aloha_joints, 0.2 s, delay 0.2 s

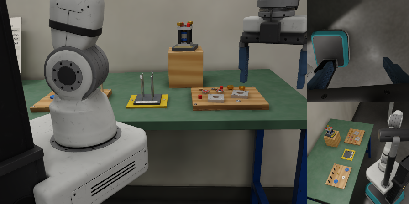R joints 60 7 120 0 53 -64, 262 -352 220, 0 0 -100, 8 -100 0, 98. Torso joints 522. Base. Camera -335 -542 383, 72 61 -33, 63 -78 -4
[1.047, 0.123, 2.092, -0.007, 0.925, -1.119, 0.89, 0.522, 0.000, 0.000, 0.000]

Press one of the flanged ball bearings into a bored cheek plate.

[0.764, 0.141, 2.156, -0.001, 0.848, -0.929, 0.39, 0.522, 0.000, 0.000, 0.000]
